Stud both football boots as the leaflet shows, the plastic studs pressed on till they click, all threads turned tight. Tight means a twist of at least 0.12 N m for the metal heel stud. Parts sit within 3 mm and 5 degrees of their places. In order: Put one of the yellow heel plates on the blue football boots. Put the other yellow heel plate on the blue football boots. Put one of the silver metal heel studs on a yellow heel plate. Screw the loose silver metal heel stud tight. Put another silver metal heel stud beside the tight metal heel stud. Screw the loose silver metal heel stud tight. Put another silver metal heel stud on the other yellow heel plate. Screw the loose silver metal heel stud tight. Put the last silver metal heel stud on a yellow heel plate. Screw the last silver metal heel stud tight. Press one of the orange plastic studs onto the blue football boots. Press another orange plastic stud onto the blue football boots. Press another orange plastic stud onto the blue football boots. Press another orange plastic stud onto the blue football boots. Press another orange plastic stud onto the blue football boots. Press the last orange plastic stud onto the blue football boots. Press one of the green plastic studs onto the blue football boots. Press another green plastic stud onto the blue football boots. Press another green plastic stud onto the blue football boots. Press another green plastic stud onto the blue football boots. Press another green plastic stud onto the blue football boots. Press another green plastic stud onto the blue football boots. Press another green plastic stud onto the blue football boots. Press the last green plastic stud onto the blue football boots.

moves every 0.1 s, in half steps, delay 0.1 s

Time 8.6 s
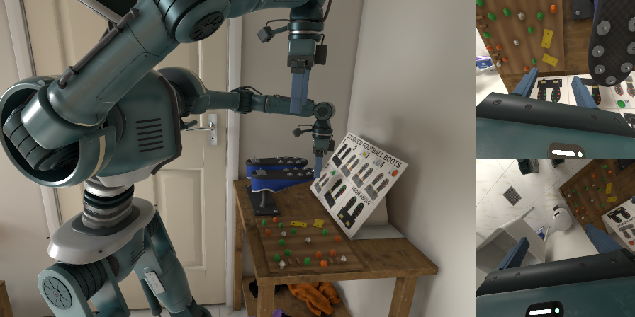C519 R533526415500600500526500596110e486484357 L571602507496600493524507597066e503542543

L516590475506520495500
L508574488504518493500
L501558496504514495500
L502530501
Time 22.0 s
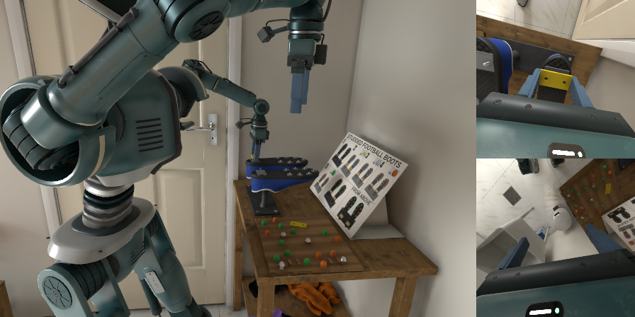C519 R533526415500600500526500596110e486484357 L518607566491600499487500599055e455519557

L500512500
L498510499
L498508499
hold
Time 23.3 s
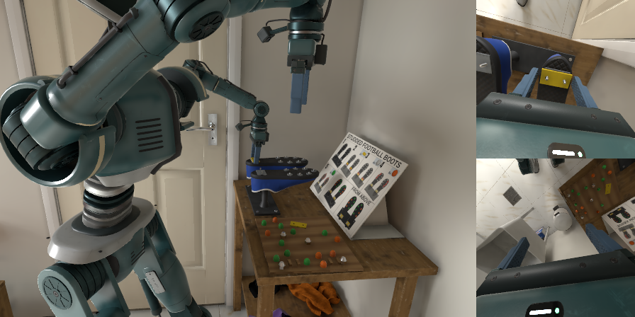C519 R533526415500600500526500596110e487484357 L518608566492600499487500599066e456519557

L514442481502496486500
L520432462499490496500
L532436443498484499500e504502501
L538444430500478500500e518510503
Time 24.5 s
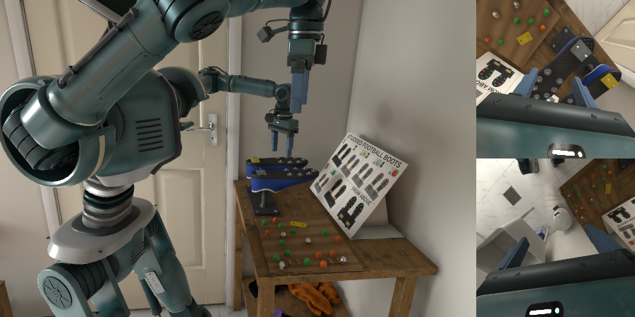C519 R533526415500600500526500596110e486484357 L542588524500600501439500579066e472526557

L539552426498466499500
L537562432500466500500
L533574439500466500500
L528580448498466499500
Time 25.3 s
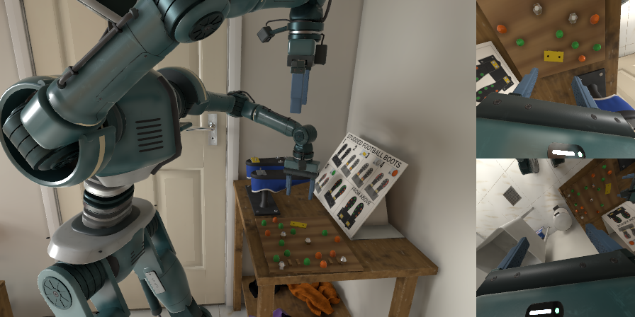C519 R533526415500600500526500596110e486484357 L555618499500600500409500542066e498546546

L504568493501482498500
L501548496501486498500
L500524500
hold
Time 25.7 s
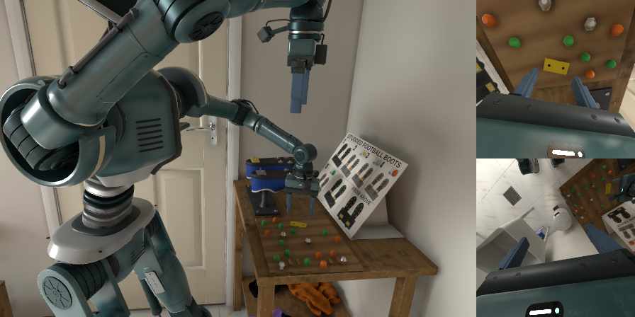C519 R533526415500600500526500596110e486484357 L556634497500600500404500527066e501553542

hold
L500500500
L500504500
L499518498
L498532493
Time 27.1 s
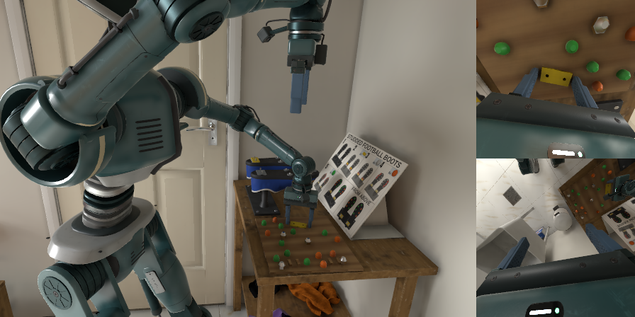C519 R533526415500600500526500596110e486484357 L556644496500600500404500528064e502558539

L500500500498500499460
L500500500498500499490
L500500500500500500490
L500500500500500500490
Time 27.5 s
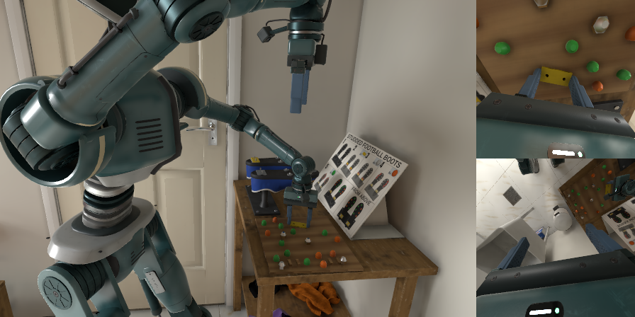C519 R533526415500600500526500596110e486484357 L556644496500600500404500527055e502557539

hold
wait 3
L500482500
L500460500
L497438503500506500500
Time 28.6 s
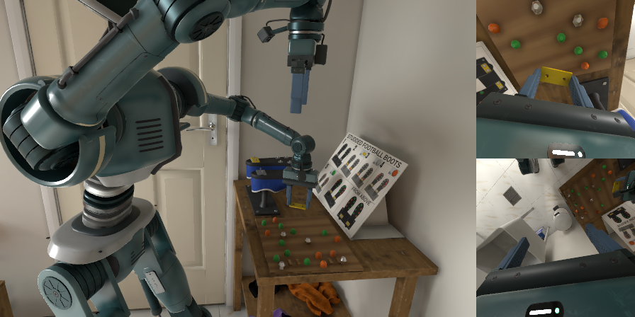C519 R533526415500600500526500596110e486484357 L554623499501600500409500541055e499550544

L469416533500548500500
L463422539500550500500
L457428546500550500500
L451438552500550500500
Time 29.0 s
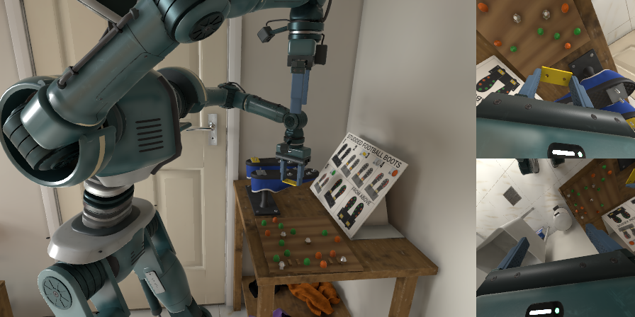C519 R533526415500600500526500596110e486484357 L547605506501600500429500570055e489539551

L447448557500550500500
L442460562501550502500
L439472565501548502500e417448513
L441486564500544500500e414456508
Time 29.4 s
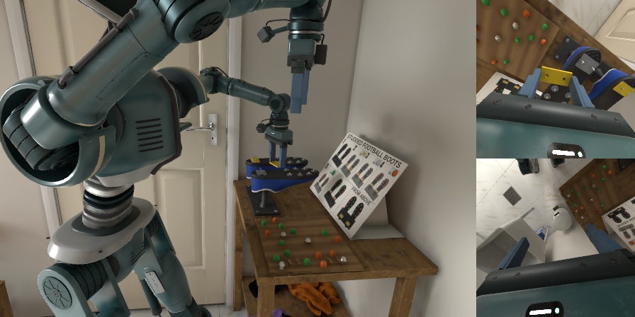C519 R533526415500600500526500596110e486484357 L534594519500600500460500592055e473526557

L447498559500536500500
L460510544500528500500
L473518527500520500500
L488512513502510501500
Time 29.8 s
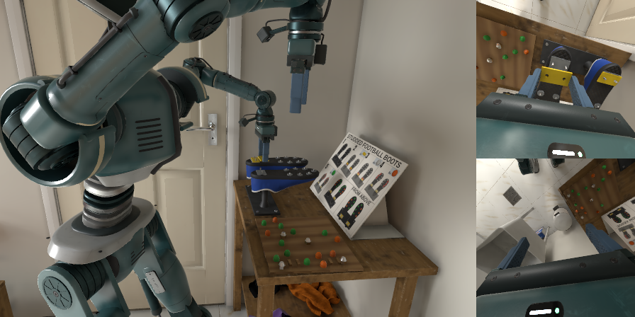C519 R533526415500600500526500596110e486484357 L524594530500600499483501598055e457518557

hold
hold
L504516501
L506532502
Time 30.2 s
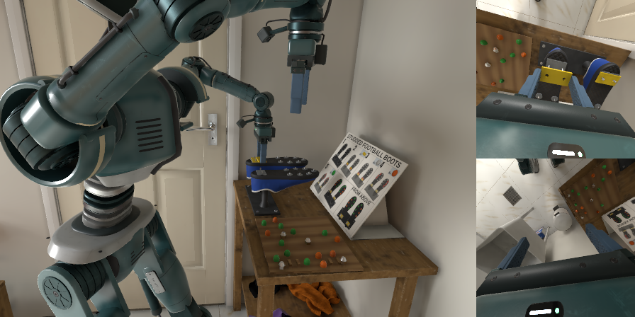C519 R533526415500600500526500596110e486484357 L523596531500600500487500599055e456517557

L504538501
L500534500
L500526500
L500520500
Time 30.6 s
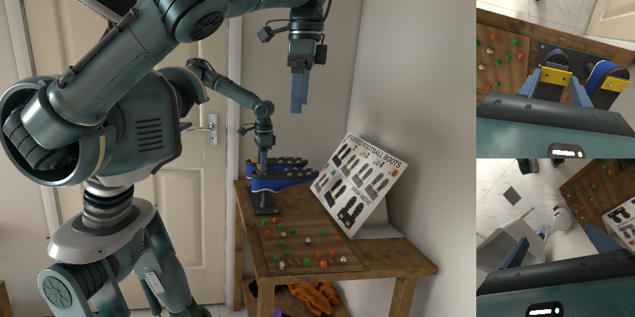C519 R533526415500600500526500596110e486484357 L523604532500600500487500599055e459518557

L500516500
L500514500
L500512500
L500510500
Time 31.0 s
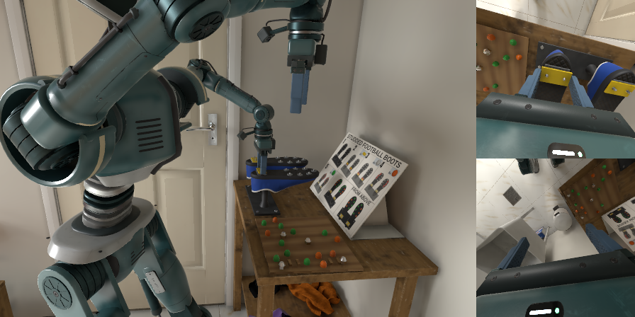C519 R533526415500600500526500596110e486484357 L523607532500600500487500599055e461519557

L500506500
hold
hold
L500504500500502500511
hold
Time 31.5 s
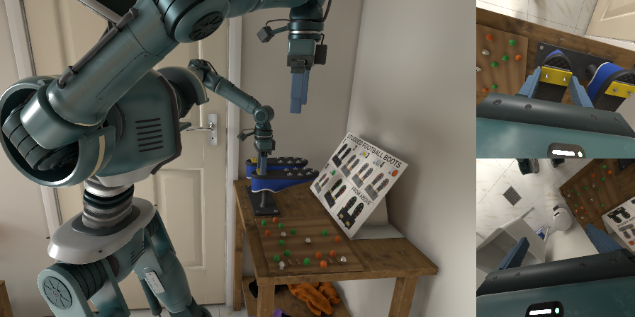C519 R533526415500600500526500596110e486484357 L523608532500600500487500599055e461519557

hold
hold
L500488500
L500470500
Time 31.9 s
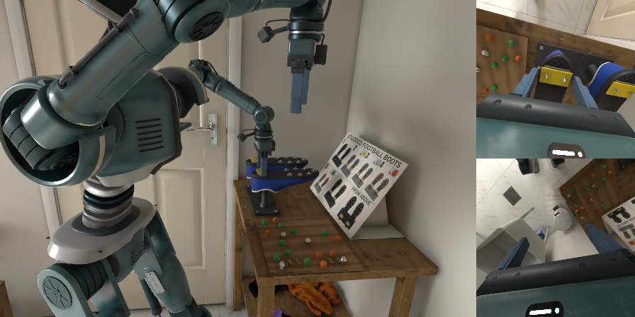C519 R533526415500600500526500596110e486484357 L523608532500600500488500599066e461519557

L504454487
L510444467
L517450442500500500462
L523470421
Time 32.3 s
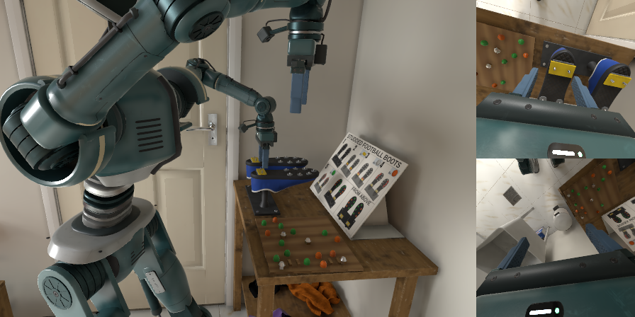C519 R533526415500600500526500596110e486484357 L525598527500600501488500599066e460518557

L529496410499502502500
L529518410
L526534412498502499500
L525544416498502499500
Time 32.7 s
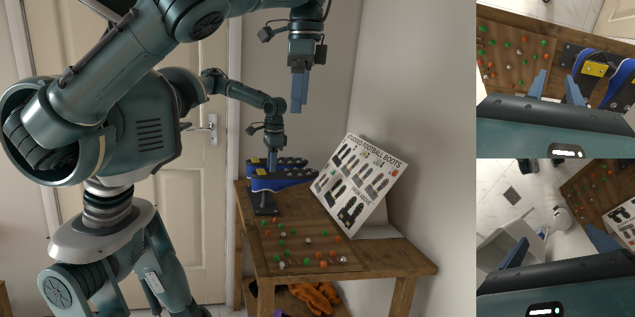C519 R533526415500600500526500596110e486484357 L531598507500600500489500599032e474527557

L524554419500502500500
L522562427500502500500
L520568433500502500500e563554463
L521572437e555550462
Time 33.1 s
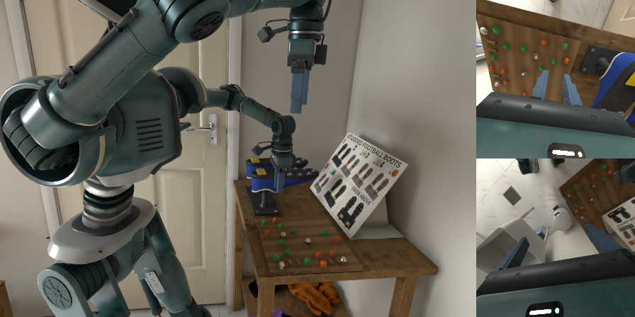C519 R533526415500600500526500596110e486484357 L536611490499600500490500600028e490541551

L518576447499502498500
L513580458498504499500
L509572471
L505556485
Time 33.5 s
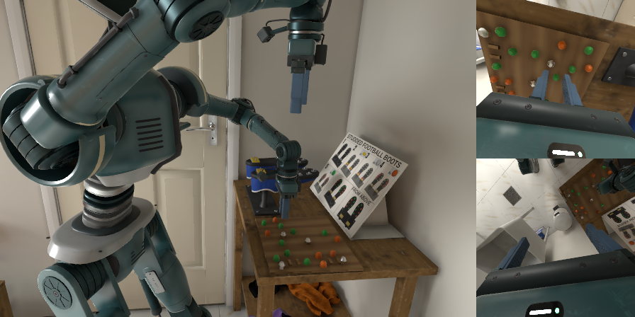C519 R533526415500600500526500596110e487484357 L540626480500600500492500600028e501552542

L502534494
L501514498
hold
hold
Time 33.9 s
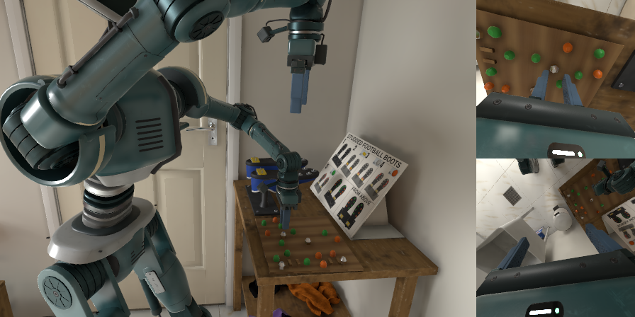C519 R533526415500600500526500596110e487484357 L540634478500600500492500600028e503556539

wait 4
L499498502
hold
L500500500
hold
L499510498500502500500
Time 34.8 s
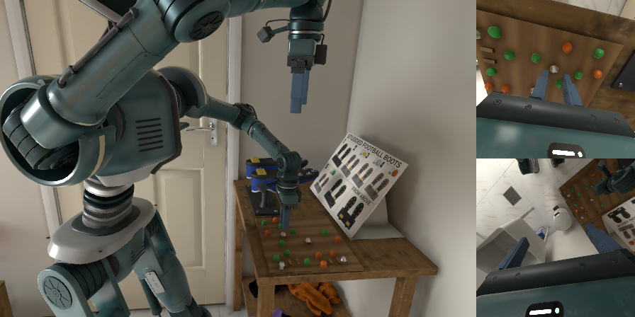C519 R533526415500600500526500596110e487484357 L540634478500600500492500600028e502556539

L499526496500506500500
L500536494500506500500
L499538498500504500500
L500530500
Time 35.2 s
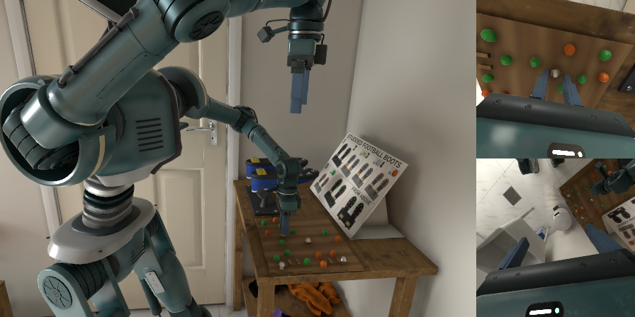C519 R533526415500600500526500596110e487484357 L540639477500600500495500600028e503558538

L500520500
L500510500
hold
L500500500
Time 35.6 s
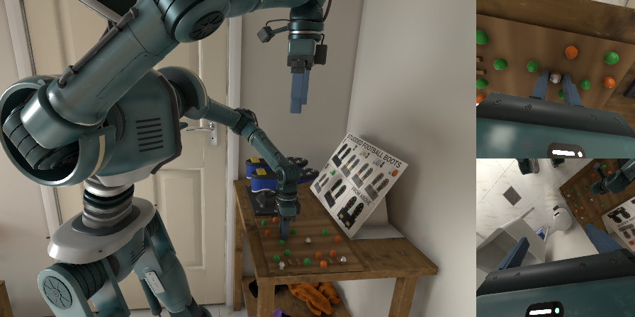C519 R533526415500600500526500596110e487484357 L540643477500600500496500600028e503560537

L500500500500500500472
hold
hold
hold
hold
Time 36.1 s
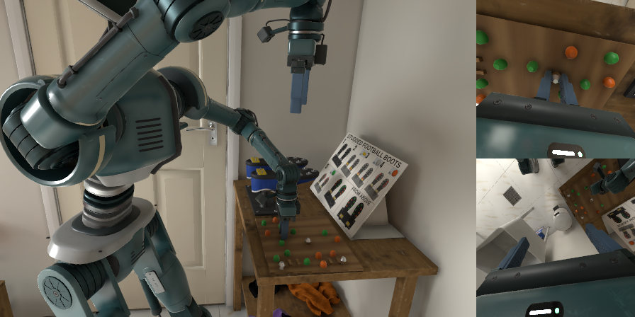C519 R533526415500600500526500596110e487484357 L540643477500600500496500600017e503560537

hold
L500480500
L499456504
L498434514500494500500
L493422525502486501500
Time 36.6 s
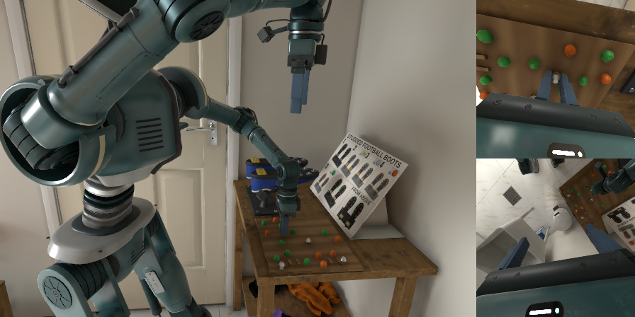C519 R533526415500600500526500596110e487484357 L540639477500600500496500600017e503558538

L491416539502478501500
L487416552499472502500
L485422564499464502500
L483430570500458500500
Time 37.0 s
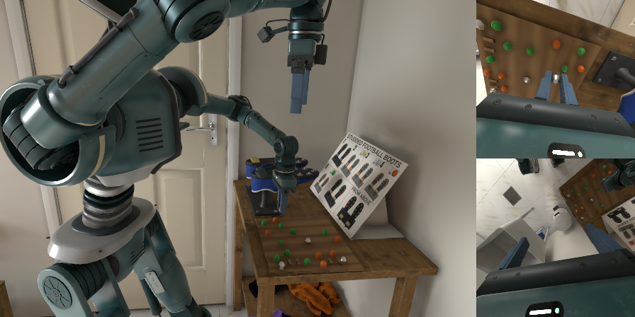C519 R533526415500600500526500596110e487484357 L538621486500600500480500598017e496548546

L484436576500456500500
L482440582500456500500
L481448586500456500500
L480454588499456502500
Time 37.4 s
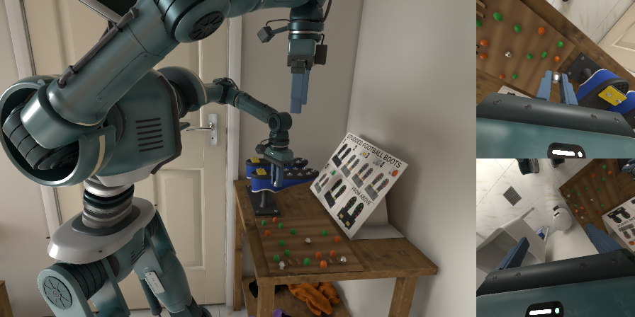C519 R533526415500600500526500596110e487484357 L535608500500600500453500588017e482533554

L481460592499456502500e428454512
L480466594502456501500e427458507
L478474596502456501500e435460501
L477478598500456500500
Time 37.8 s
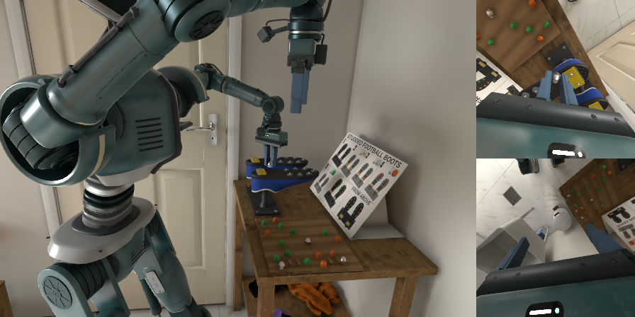C519 R533526415500600500526500596110e487484357 L530597523500600500424500564017e465521557

L479482600500456500500
L478488602502456501500
L479496600502456501500
L479502600500456500500
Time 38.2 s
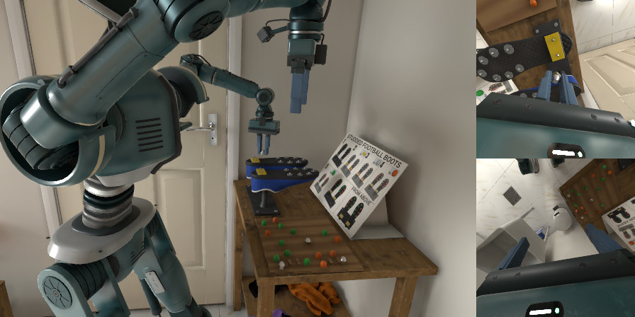C519 R533526415500600500526500596110e487484357 L524593545500600500406500535017e453514556

L480510594500462500500
L481516584502470501500e489506501
L488520561502476501500e499508502
L493520538500482500500e504504501
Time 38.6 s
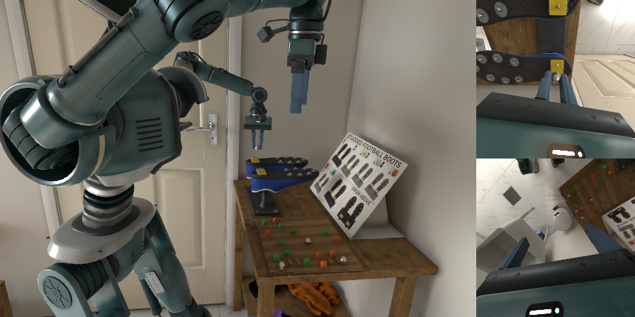C519 R533526415500600500526500596110e487484357 L519595565500600500400500507017e450513556

L497512518
L498504506
L500500500
hold
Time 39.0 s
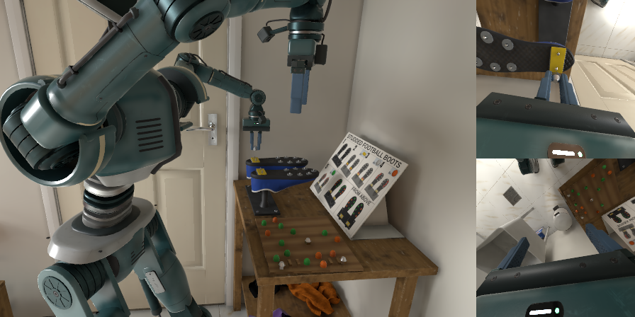C519 R533526415500600500526500596110e487484357 L518598571500600500400500499017e450513556

L501502498
L499514498
L499528498
L499530498
L498524499
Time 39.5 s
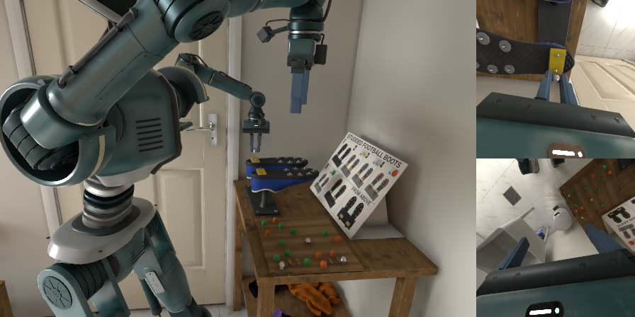C519 R533526415500600500526500596110e487484357 L518601570500600500400500499017e451514556

L500518500
L500514500
L500512500
L500512500501506498500
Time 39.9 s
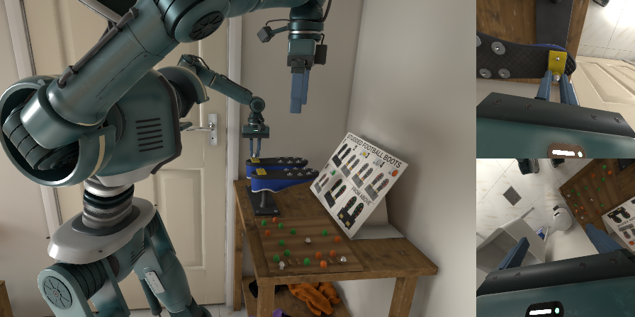C519 R533526415500600500526500596110e487484357 L518605570500600500400500499017e453515556

L500506500501542498500
L500506500500582500500
L500506500500600500500
L500506500502602501500
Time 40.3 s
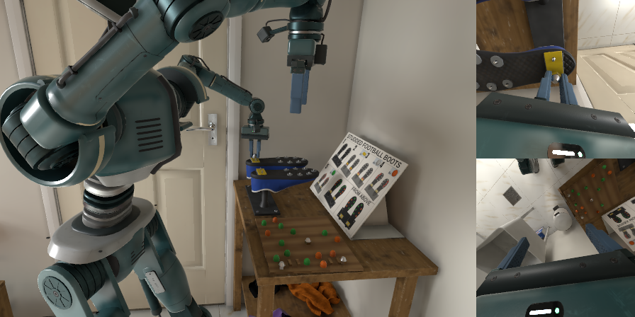C519 R533526415500600500526499596110e487484357 L518606570500600500404500530017e453516557

L500506500502602501500e493512502
L500506500500604500500
L500506500500604500500
L500504500501604498500
